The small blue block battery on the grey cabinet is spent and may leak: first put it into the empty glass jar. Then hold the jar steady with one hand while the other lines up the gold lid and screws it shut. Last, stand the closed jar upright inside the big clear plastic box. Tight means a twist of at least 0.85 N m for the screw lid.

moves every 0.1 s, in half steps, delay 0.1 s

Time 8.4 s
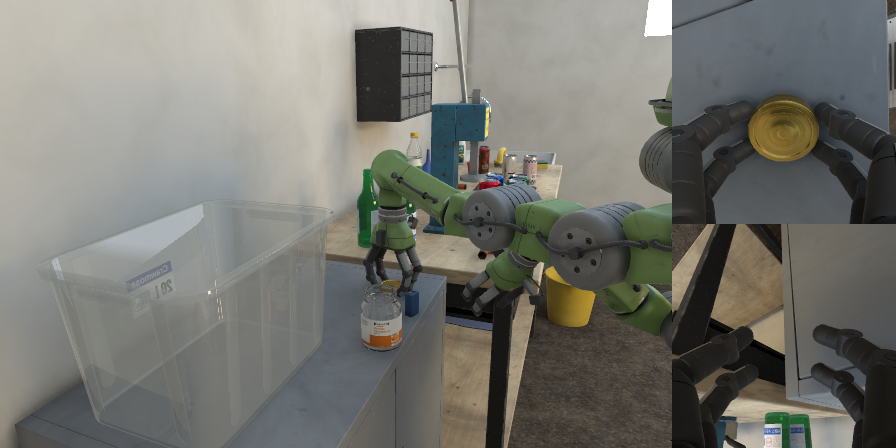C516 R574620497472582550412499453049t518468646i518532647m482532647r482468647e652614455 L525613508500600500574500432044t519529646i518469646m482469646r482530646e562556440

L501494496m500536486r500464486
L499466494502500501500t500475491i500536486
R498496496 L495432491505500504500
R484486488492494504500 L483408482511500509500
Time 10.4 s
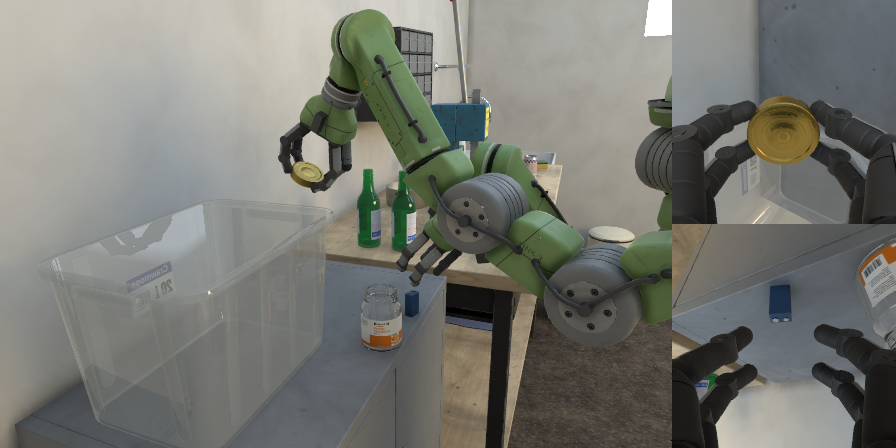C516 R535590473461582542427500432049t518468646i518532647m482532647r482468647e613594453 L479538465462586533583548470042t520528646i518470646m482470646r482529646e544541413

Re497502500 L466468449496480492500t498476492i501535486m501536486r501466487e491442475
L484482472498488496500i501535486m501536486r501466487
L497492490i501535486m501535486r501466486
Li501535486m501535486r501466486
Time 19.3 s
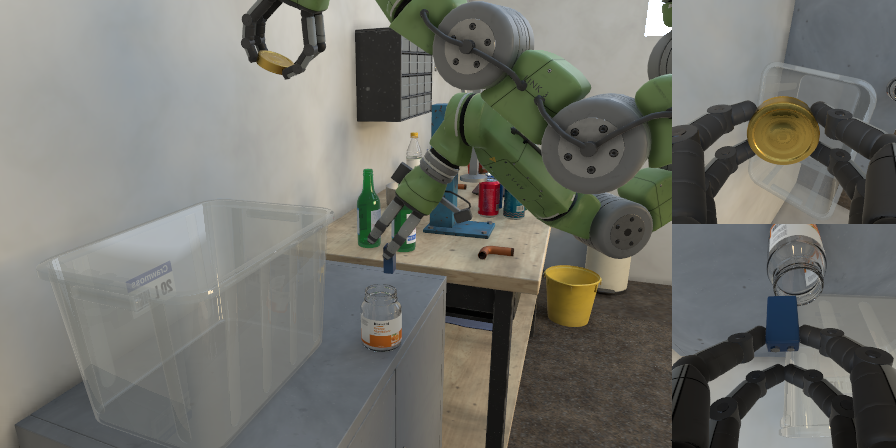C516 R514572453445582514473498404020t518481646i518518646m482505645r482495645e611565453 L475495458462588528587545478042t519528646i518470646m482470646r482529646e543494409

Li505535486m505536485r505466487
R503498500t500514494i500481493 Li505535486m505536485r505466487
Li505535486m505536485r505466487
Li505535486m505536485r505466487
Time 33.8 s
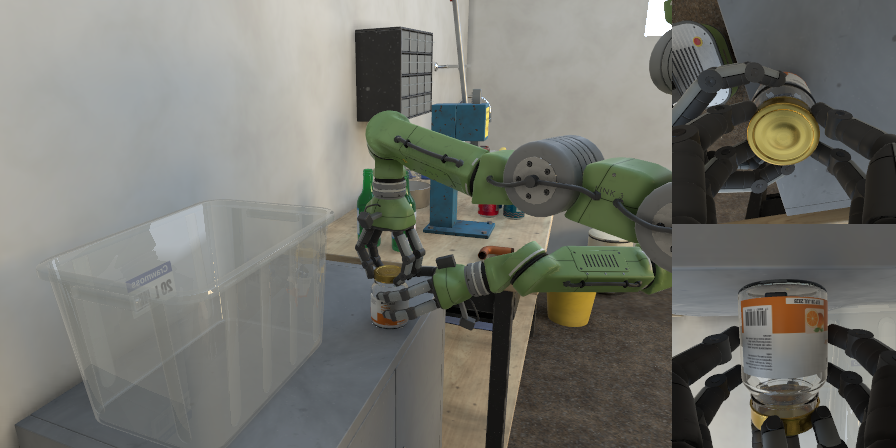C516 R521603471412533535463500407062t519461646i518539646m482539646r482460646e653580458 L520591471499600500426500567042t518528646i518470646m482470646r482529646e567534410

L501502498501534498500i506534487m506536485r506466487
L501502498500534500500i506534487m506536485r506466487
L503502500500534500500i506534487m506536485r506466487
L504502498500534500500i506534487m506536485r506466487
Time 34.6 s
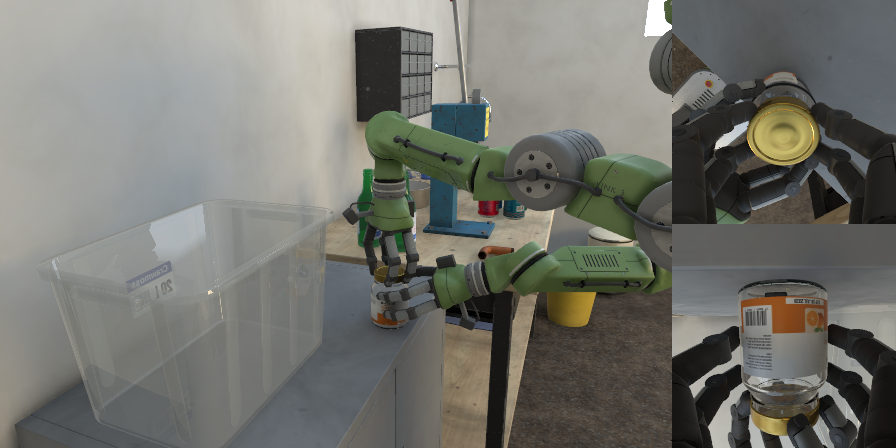C516 R521603471412533535463500407062t519461646i518539646m482539646r482460646e653580458 L520591471500600500468500595042t518528646i518470646m482470646r482529646e567531410

L502504497500534500500i506534487m506536485r506466487
L501504498500534500500i506534487m506536485r506466487
L501504498500536500500i506534487m506536485r506466487
L502502497500536500500i506534487m506536485r506466487
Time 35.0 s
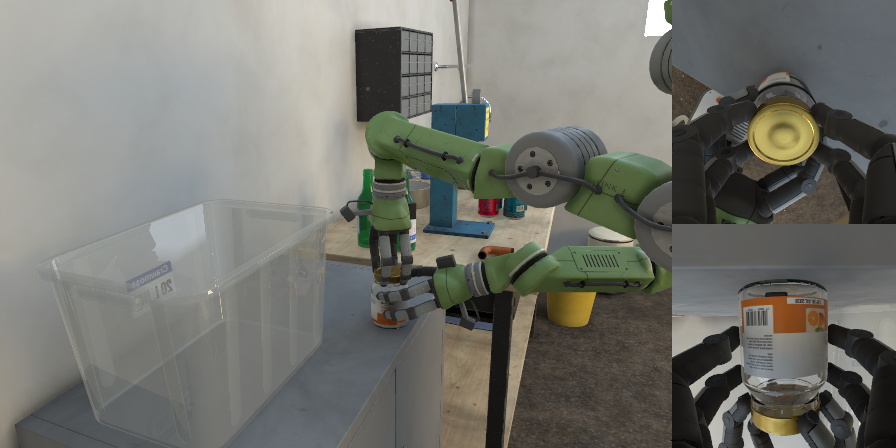C516 R521603471413533536462500407062t519462646i518540646m482539647r482460646e652580458 L520591471500600501494499600042t518528646i518470646m482470646r482530646e567531410

L502502497500530500500i506534487m506536485r506466487
L501504498500522500500i506534487m506535485r506466487
Rt499524495i501462489m501461488r501537490 L501504498498518499500i506534487m506535485r506466487
L502504497498516499500i506534487m506535486r506465487
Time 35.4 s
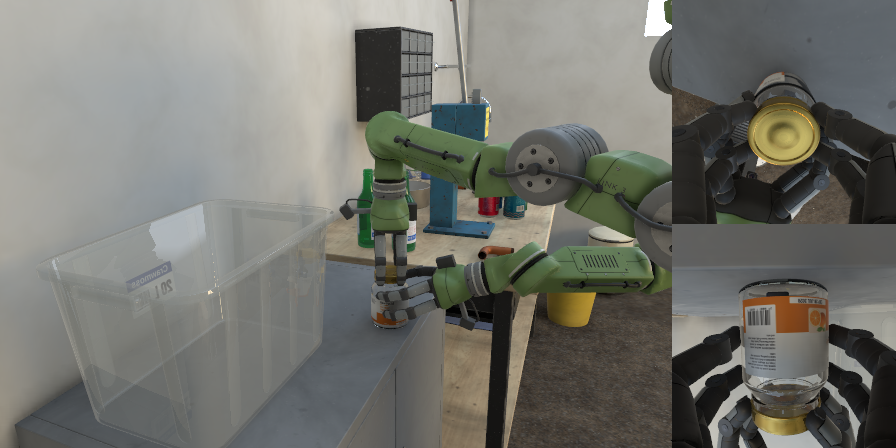C516 R521602471413533537461500408062t519462646i518540646m482539647r482460646e652580459 L520591471500600500508500600042t519528646i518470646m482470646r482530646e567530410

L501504498500516500500i506534487m506535486r506465487
R501498498500500500500 L501500498500498500500i506534487m506535486r506465487
Li506535487m506535486r506465487
L500500497i506534487m506535486r506466487
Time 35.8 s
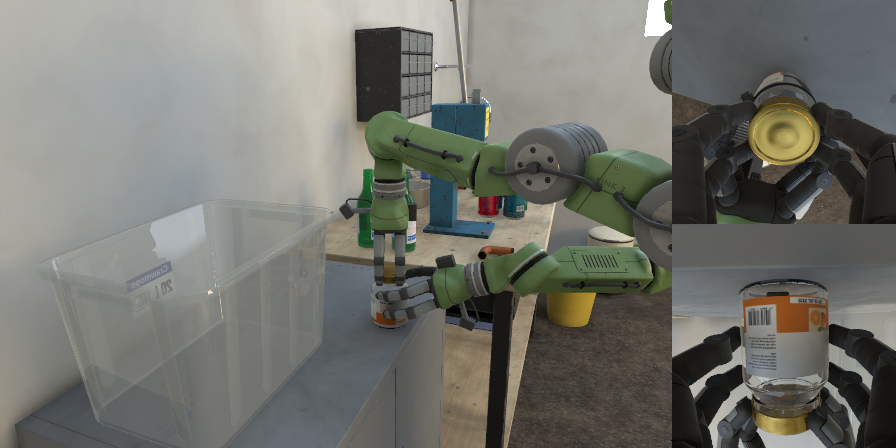C516 R521602471414534539459500409062t518462646i518540646m482540647r482460646e651580459 L520591471500600500506500600042t518529646i518471646m482470646r482530646e567530410

Li506534487m506535486r506466487
Li506534487m506535486r506466487
R501500498t500516497i501474495m501473494r501525495 Li506534487m506535486r506466487
R502500497t500504500i500494500m500493500r500506500 Li506534487m506535486r506466487
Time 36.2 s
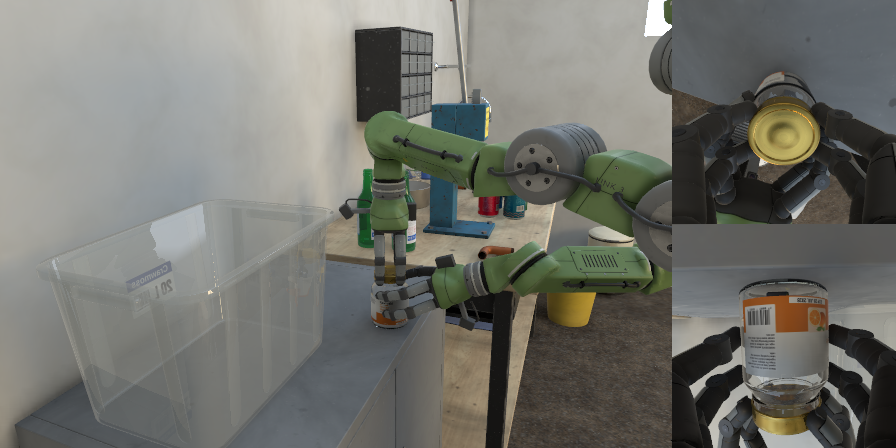C516 R521602471414533538460500409062t518462646i518540646m482540647r482460646e652580459 L520591471500600500507500600042t518529646i518471646m482470646r482530646e567530410

R505500496t500499500i500501500m500501500r500499500 Li506534487m506535486r506466487
R505500496t500498500i500501500m500501500r500499500 Li506534487m506535486r506466487
R506500495t500498500i500501500m500501500r500499500 Li506534487m506535486r506466487
R508498496t500498500i500502500m500501500r500498500 Li506534487m506535486r506466487
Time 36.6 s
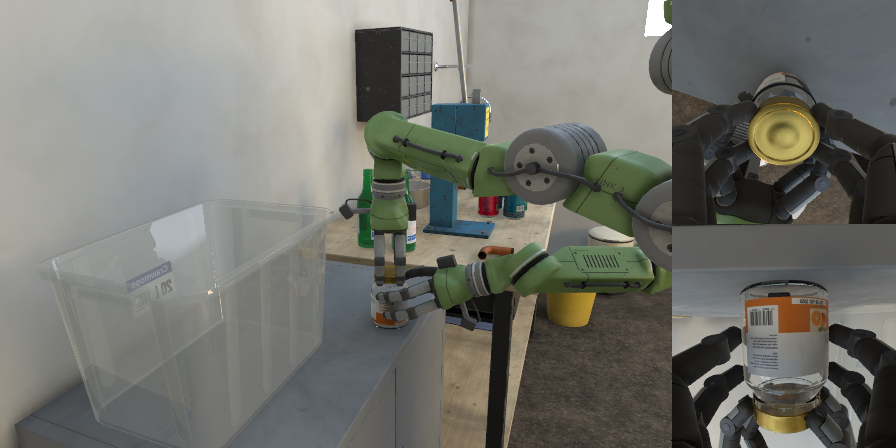C516 R522603471413533537460500408066t519460646i518542647m482543648r482458646e653580459 L520591471500600500508500600042t518529646i518471646m482470646r482530646e567530410

R515494494t500493500i500506500m500505499r500494500 L501490498t499475491i506534487m506536486r506466487
R535484487t500488501i500511500m500512499r500488501 L501462498502500501500i506534487m506536486r506466487e500494500
R557470486498502496500t500489501m500513499 L500428497505500504500i506534487m506536486r506466487e502500494
R564456502494504488500t500493500m500507499r500494500e527488508 L500404490511498509500i506534487m506536485r506466487e508504483
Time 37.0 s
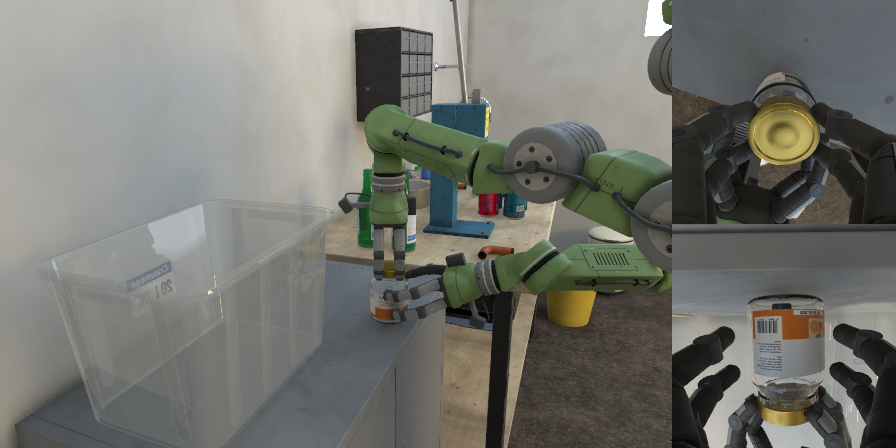C516 R529600469414535537460500408087t519449647i518551647m482554647r482448647e659579461 L519584471499600502508498600042t518529646i518471646m482470646r482530646e568530410

R562448521489508479500m500501500e532482502 L498394483517496513500i506534488m506536486r506466487e515502474
R549446538486510472500m500498500e512490497 L496394479522494520500i506534487m506536486r506466487e520502465
R533448549486512469500 L493394477526494522500i506534487m506536486r506466487e520512465
R524452554485512468500 L491402475527494521500i506534487m506536486r506466487e512528471
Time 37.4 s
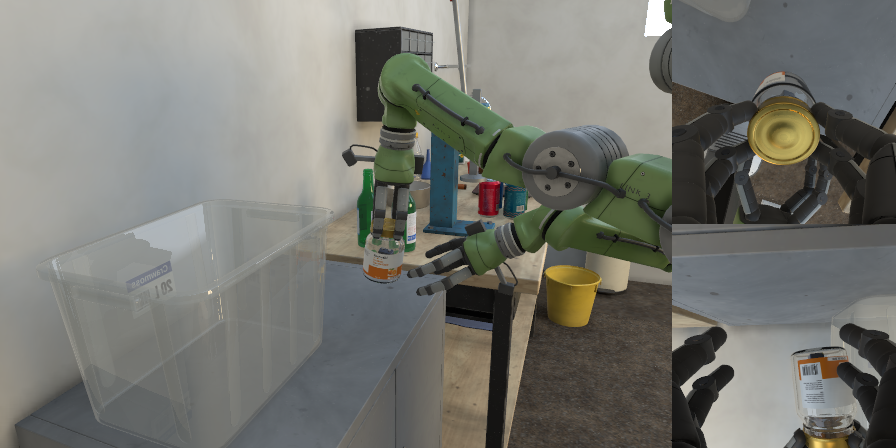C516 R540590476424553539454499411091t519446646i518553647m482555647r482446646e661576459 L518562468485597517506483598042t518529646i518471646m482470646r482530646e572532402

R518454555486512469500 L488404476530494521500i506534487m506536486r506466487e506532479
R516462551489512471500 L490406477530494521500i506534487m506536486r506466487e503528482
R513468538492510478500 L490404474527494521500i506534487m506536486r506466487e501516483
R510480520496506489500 L481404470524496521500i506534487m506536486r506466487e491508488
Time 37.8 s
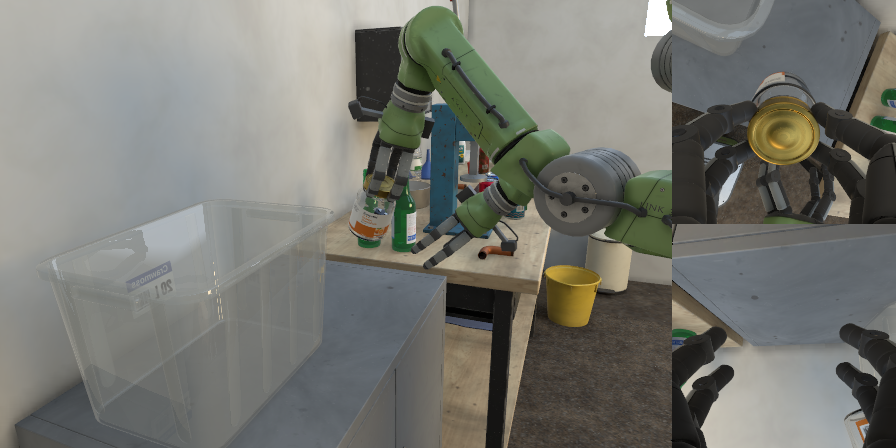C516 R544581487440570538447501415091t519446646i518553647m482554647r482446646e650574456 L514539463468587538506462592042t518529646i518470646m482470646r482530646e573537398

Re492486501 L469412461520498520500i506534487m506536486r506466487e480500490
Re501486498 L447430451509500515500i506534487m506536486r506466487
L429450442497502510500i506534487m506536486r506466487
L418474439488502506500i506534487m506536486r506466487
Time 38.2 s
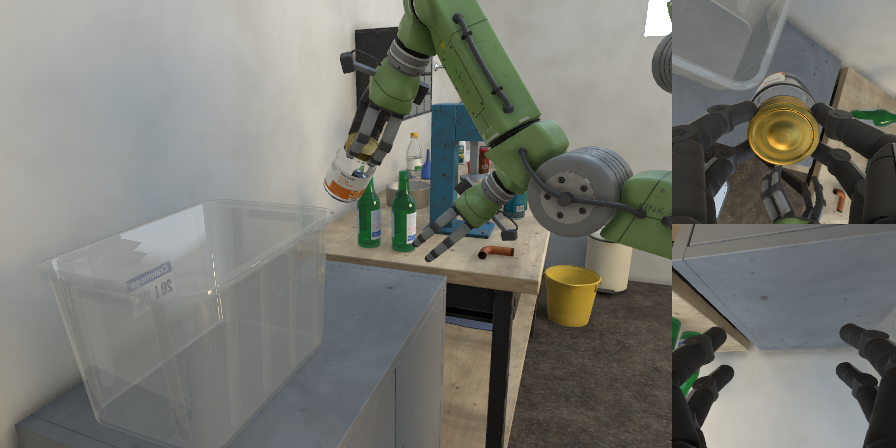C516 R544581487440571538447501415091t519446646i518553647m482554647r482446646e649572456 L504526454460581543510458590042t518529646i518470646m482470646r482530646e567534395

L414488438480504502500i506534487m506536486r506466487
L413490440479504501500i506534487m506536486r506466487
L414490441479504501500i506534487m506536486r506466487
L415490439479506501500i506534487m506536486r506466487
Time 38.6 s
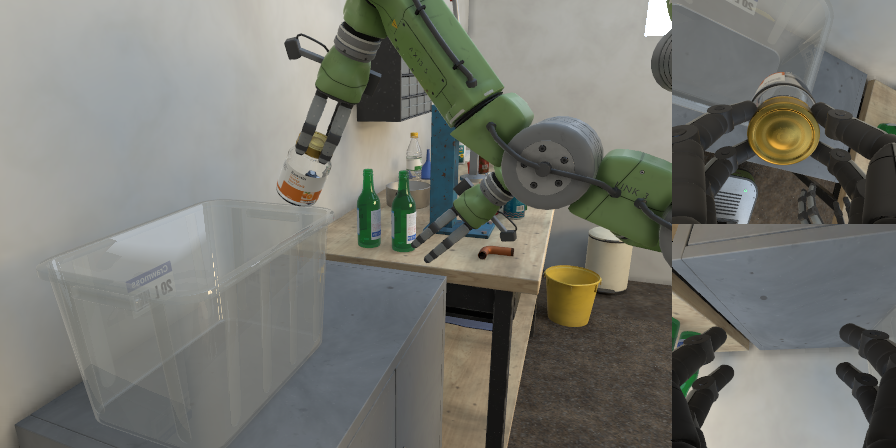C516 R544581487441571539447502415091t519446646i518553647m482554647r482446646e650573456 L485525442462587531513471595042t518529646i518470646m482470646r482530646e557524393

L417488438479506501500i506534487m506536486r506466487
L417490438480504502500i506534487m506536486r506466487
L422492444480504502500i506534487m506536486r506466487
L436492455483504502500i506534487m506536486r506466487
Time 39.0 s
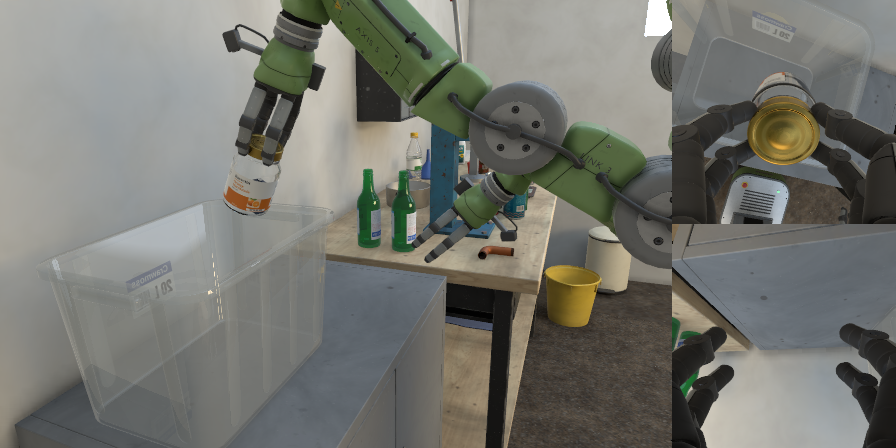C516 R544581487441571539447502415091t519446646i518553647m482554647r482446646e650573456 L466524429463591520517486597042t518529646i518471646m482470646r482530646e546513392

L455492467488502503500i506534487m506536486r506466487
L479494484i506534487m506536486r506466487
L498496496i506534487m506536486r506466487
Li506534487m506536486r506466487
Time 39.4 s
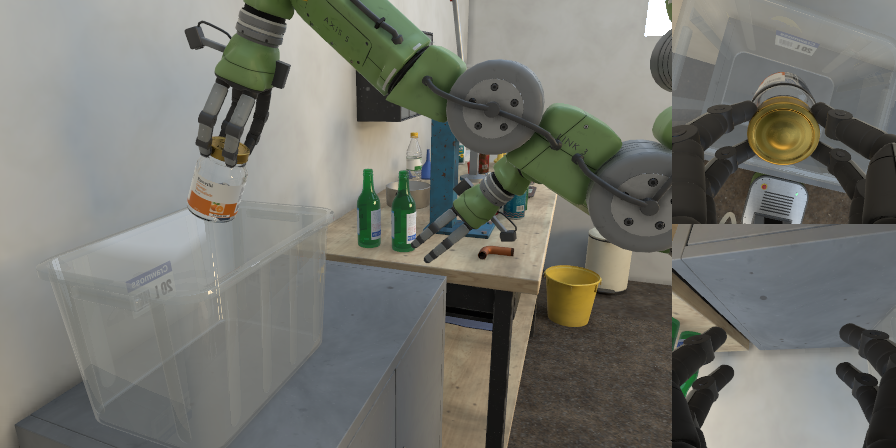C516 R544581487441571539447502415091t519446646i518553647m482554647r482446646e650573456 L460523424463591515518491598042t518529646i518471646m482470646r482530646e542510391

Li506534487m506536486r506466487
Li506534487m506536486r506466487
Li506534487m506536486r506466487
L503500500i506534487m506536486r506466487
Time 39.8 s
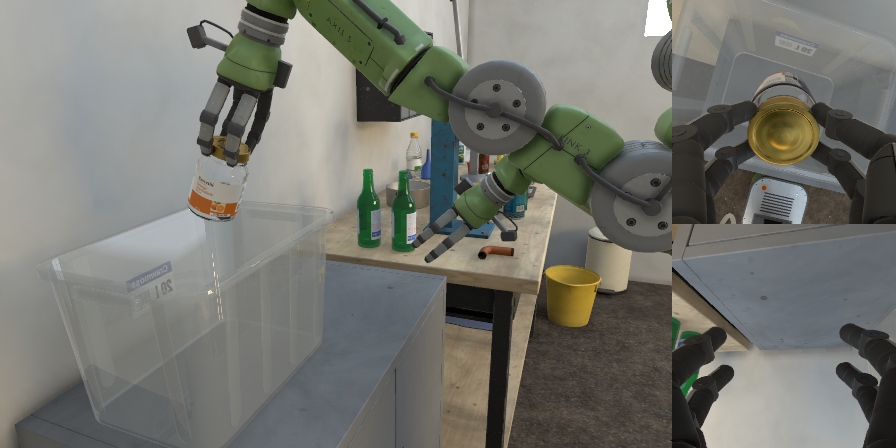C516 R544581487441571539447502415091t519446646i518553647m482554647r482446646e650573456 L460523424462591515518492598042t518529646i518471646m482470646r482530646e542510391

L504498501i506534487m506536486r506466487
Li506534487m506536486r506466487
L506496499i506534487m506536486r506466487
Li506534487m506536486r506466487
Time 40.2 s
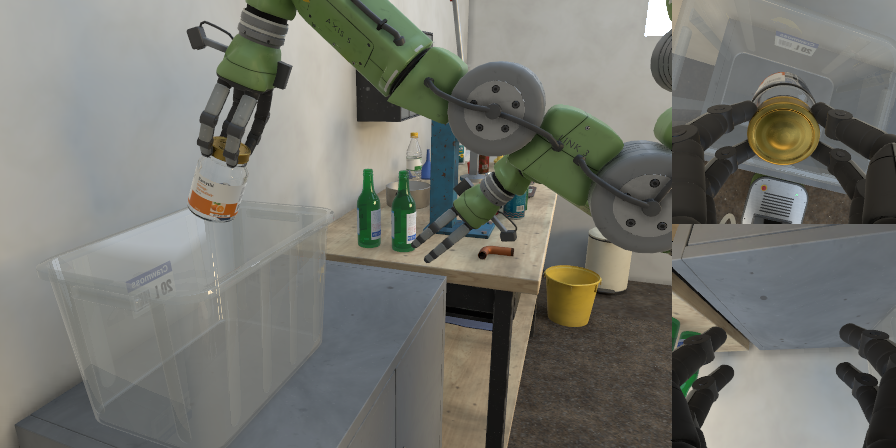C516 R544581487441571539447502415091t519446646i518553647m482554647r482446646e650573456 L460523425462591515518491598042t518529646i518471646m482470646r482530646e543510391

Li506534487m506536486r506466487
L503498500i506534487m506536486r506466487
L499522502496504495500i506534487m506536486r506466487
L495550504493506487500i506534487m506536486r506466487
L492578504488508480500i506534487m506536486r506466487
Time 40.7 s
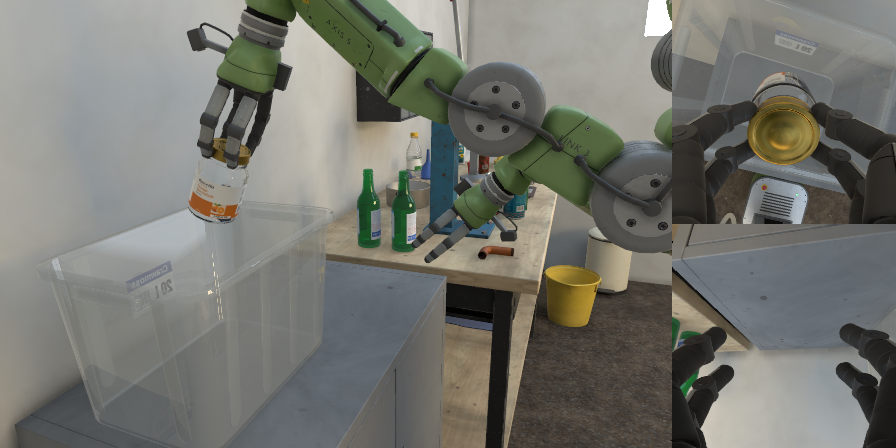C516 R544581487441571539447502415091t519446646i518553647m482554647r482446646e650573456 L460529425467593513520493598042t518529646i518471646m482470646r482530646e541511392

L489592504487512477500i506534487m506536486r506466487
L488600506487512475500i506534487m506536486r506466487
L488600506487512475500i506534487m506536485r506466486e458508515
L489600504490510477500i506534487m506536485r506466486
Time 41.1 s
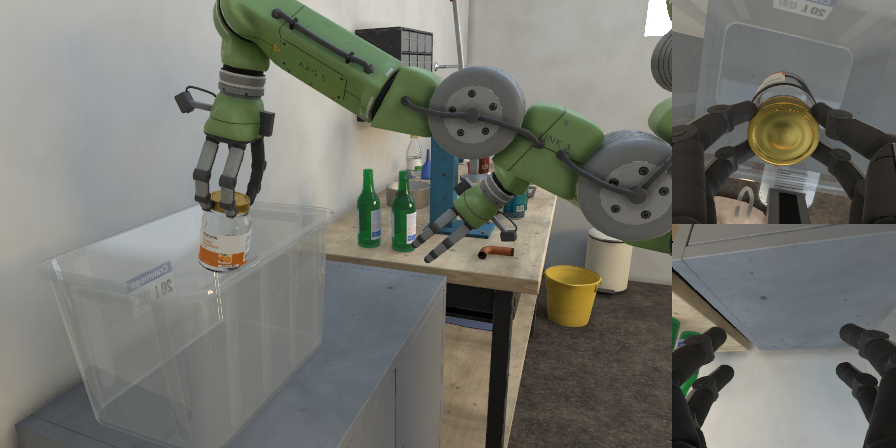C516 R544581487441571539447502415091t519446646i518553647m482554647r482446646e650573456 L457550426486599505528499596042t518529646i518471646m482470646r482530646e534512395

L492600504492510481500i506534488m506536486r506466487
L494598501493508487500i506534487m506536486r506466487
L499600502496506489500i506534487m506536486r506466487
L499598502i506534487m506536486r506466487
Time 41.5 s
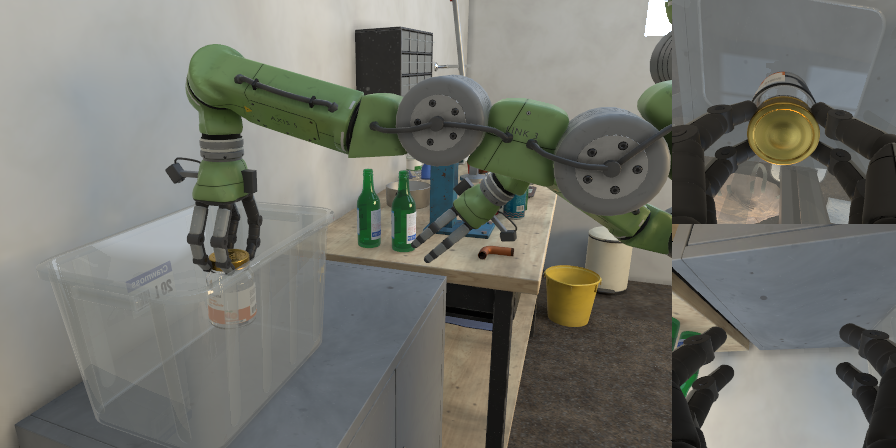C516 R544581487441571539447502415091t519446646i518553647m482554647r482446646e650573456 L455570426498600500533500594042t518529646i518470646m482470646r482529646e528515397

L500592500500500500500i506534487m506536486r506466487
L503574500500500500500i506534487m506536486r506466487
L503552500i506534487m506536486r506466487
L502526501i506534487m506536486r506466487
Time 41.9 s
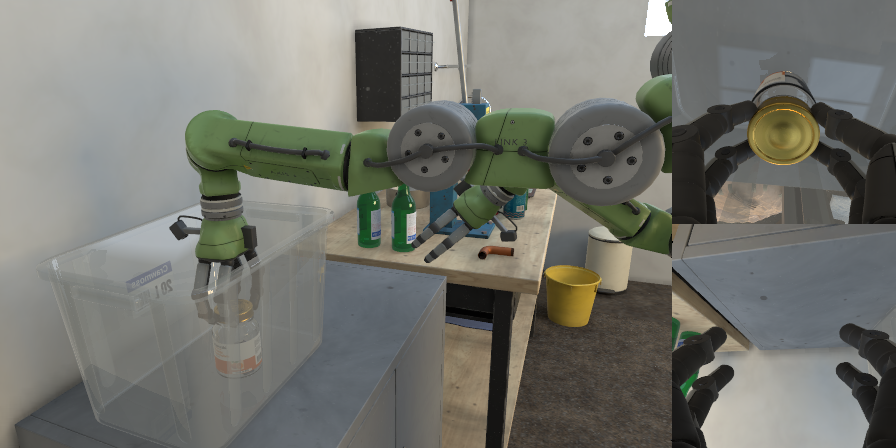C516 R544581487441571539447502415091t519446646i518553647m482554647r482446646e650573456 L455589427501600500534500594042t518528646i518470646m482470646r482529646e527522398

Li506534487m506536486r506466487
Li506534487m506536486r506466487
Li506534487m506536486r506466487
L503498500i506534487m506536486r506466487
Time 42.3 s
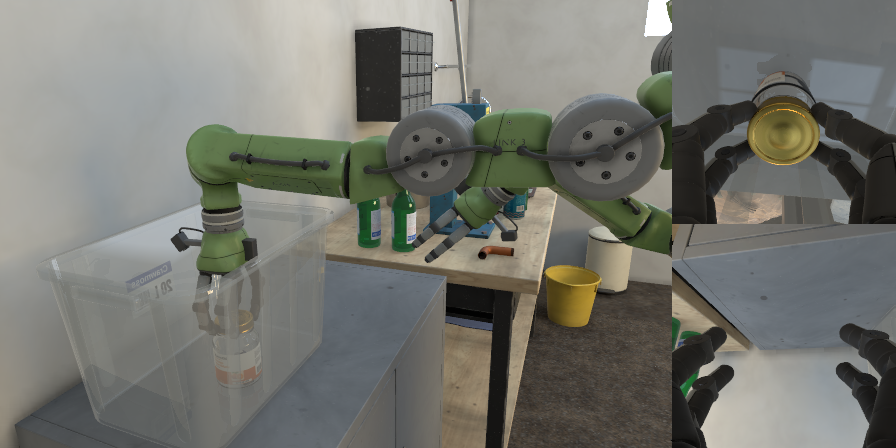C516 R544581487441571539447502415091t519446646i518553647m482554647r482446646e649573456 L455590427500600500534500594042t518528646i518470646m482470646r482529646e526522398

Li506534487m506536486r506466487
Li506534487m506536486r506466487
Li506534487m506536486r506466487
Lt499476491i504533488m504535487r504467488
Lt499488497i503516496m503517496r503484496
Lt500501500i500500501m500500501r500500501
Li500499500m500499500r500501500
L504500498t500501500i500499500m500499500r500501500
Lt500501500i500499500m500499500r500501500
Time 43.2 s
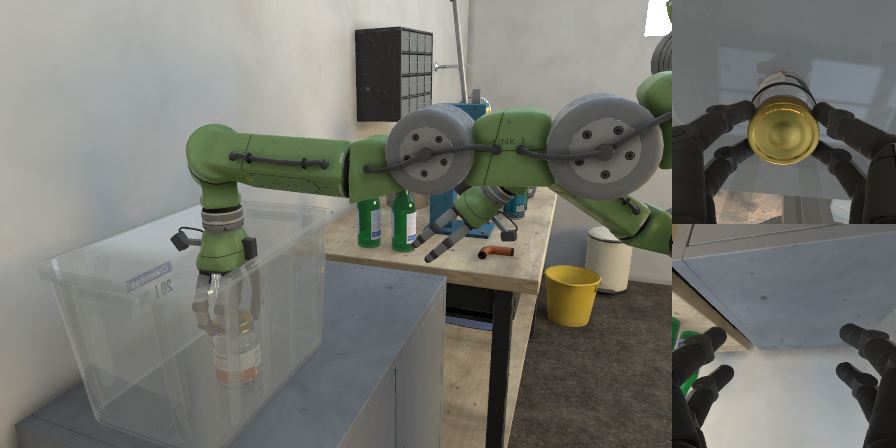C516 R544581487441571539447502415091t519446646i518553647m482554647r482446646e649573456 L455590427500600500534500594048t519531646i518468646m482467646r482532646e526522398

Lt500503500i500498500m500498500r500503500
Lt500510500i500491500m500491500r500509500
Lt500510500i500490500m500490500r500509500
Lt500506500i500494500m500494500r500506500
Lm500499500
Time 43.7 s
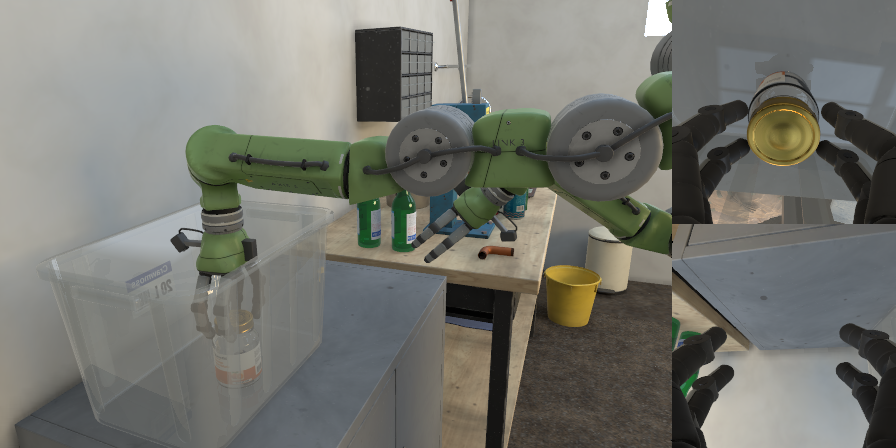C516 R544581487441571539447502415091t519446646i518553647m482554647r482446646e649573456 L455590427500600500534500594066t519541646i518459647m482458647r482540646e526522398

L504486498
L504468498
L504442498500500503500
L507420498502500507500
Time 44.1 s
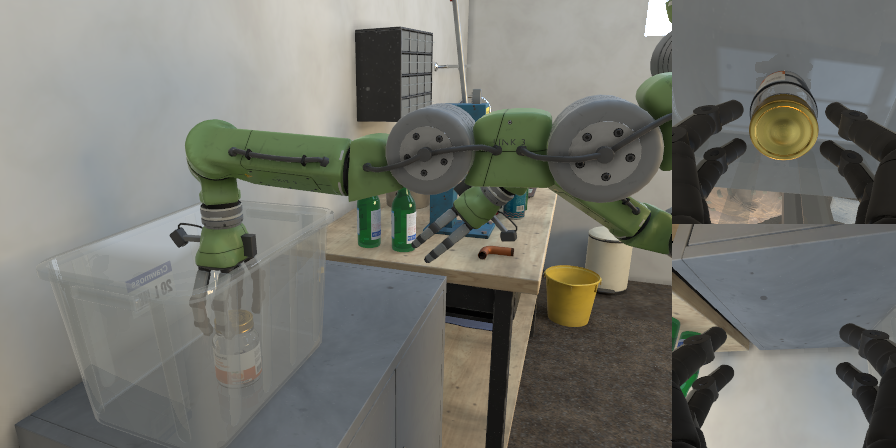C516 R544581487441571539447502415091t519446646i518553647m482554647r482446646e649573456 L455584427499600500534500594066t519541646i518459647m482459647r482541646e527520397

L507402498505500514500
L507394498508500522500
L507394498512500527500
L507400498512500530500
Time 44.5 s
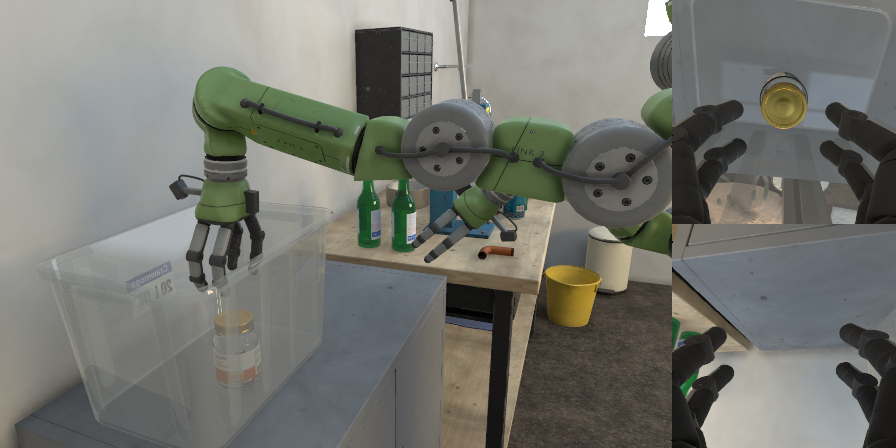C516 R544581487441571539447502415091t519446646i518553647m482554647r482446646e649573456 L455565427487599505534499594066t519541646i518459647m482459647r482541646e534521394

L507406498513500533500
L506412499513500533500
L504424498511500529500
L504438498508500522500
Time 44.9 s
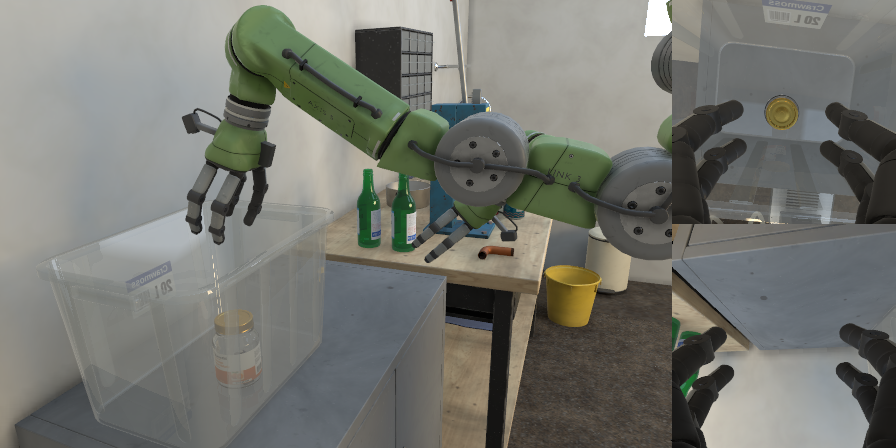C516 R544581487441571539447502415091t519446646i518553647m482554647r482446646e649573456 L455544427462591515534499594066t519541646i518459647m482459647r482541646e541525392

L504462498506500512500
L503484500504500505500
hold
hold
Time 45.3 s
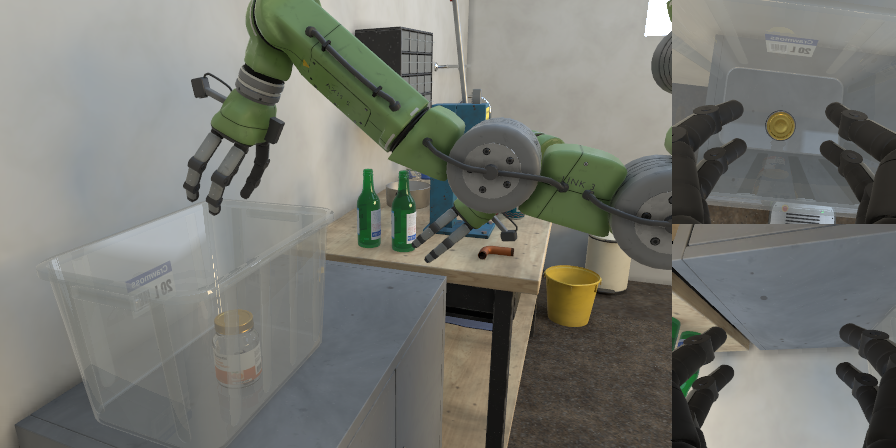C516 R544581487441571539447502415091t519446646i518553647m482554647r482446646e649573456 L455539427457588518534498594066t519541646i518459647m482459647r482541646e542526391

hold
hold
hold
hold
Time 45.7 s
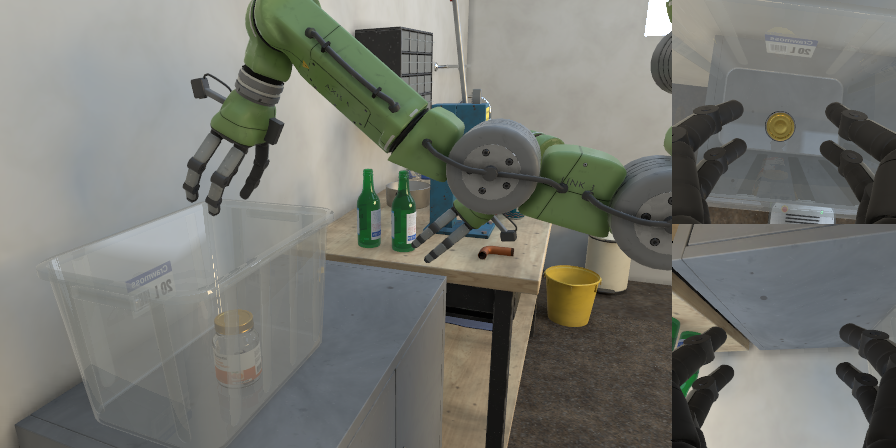C516 R544581487441571539447502415091t519446646i518553647m482554647r482446646e649573456 L455539427457588518534498594066t519541646i518459647m482459647r482541646e542526391

hold
hold
hold
hold
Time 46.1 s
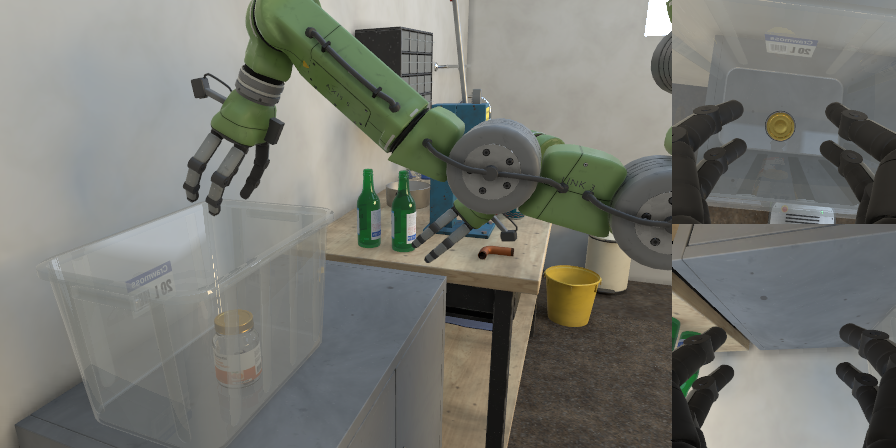C516 R544581487441571539447502415091t519446646i518553647m482554647r482446646e649573456 L455539427457588518534498594066t519541646i518459647m482459647r482541646e542526391

done
